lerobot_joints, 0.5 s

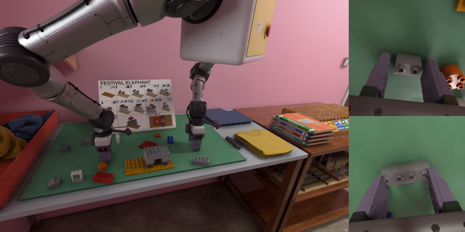R joints 43 24 -126 118 23 -75 -106, 126 -91 44, 0 0 -100, -70 71 0, 56. L joints 63 36 -123 94 56 -47 -55, 388 217 32, 0 0 -100, -73 69 0, 46. Torso joints 521. Base. Camera -194 586 486, 51 -77 -38, -83 -56 4
{"right_j1.pos": 42.6, "right_j2.pos": 24.4, "right_j3.pos": -125.8, "right_j4.pos": 117.9, "right_j5.pos": 22.8, "right_j6.pos": -75.2, "right_j7.pos": -105.6, "right_grip.pos": 60, "left_j1.pos": 63.4, "left_j2.pos": 35.8, "left_j3.pos": -123.2, "left_j4.pos": 93.5, "left_j5.pos": 56.2, "left_j6.pos": -46.9, "left_j7.pos": -55.1, "left_grip.pos": 49, "t1.pos": 520.8, "forward.pos": 0.0, "left.pos": 0.0, "turn_left.pos": 0.0}

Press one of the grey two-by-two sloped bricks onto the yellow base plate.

{"right_j1.pos": 42.6, "right_j2.pos": 24.4, "right_j3.pos": -125.8, "right_j4.pos": 117.8, "right_j5.pos": 22.7, "right_j6.pos": -75.1, "right_j7.pos": -105.6, "right_grip.pos": 50, "left_j1.pos": 63.4, "left_j2.pos": 35.8, "left_j3.pos": -123.2, "left_j4.pos": 93.6, "left_j5.pos": 56.2, "left_j6.pos": -46.9, "left_j7.pos": -55.0, "left_grip.pos": 0, "t1.pos": 520.7, "forward.pos": 0.0, "left.pos": 0.1, "turn_left.pos": 0.0}
